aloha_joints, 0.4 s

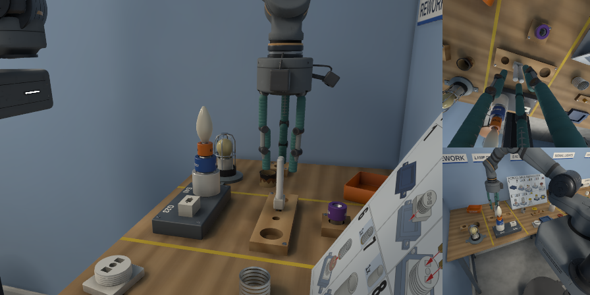R joints -6 -21 55 75 -15 58 132, 617 225 117, -1 0 -100, 86 -51 -1, 43. Torso joints 827. Camera 687 -436 326, -27 93 -26, 96 27 -2
[-0.105, -0.370, 0.968, 1.315, -0.267, 1.018, 2.304, 0.34, 0.827]

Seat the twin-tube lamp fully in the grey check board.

[-0.096, -0.380, 1.112, 1.294, -0.222, 0.870, 2.343, 0.34, 0.826]
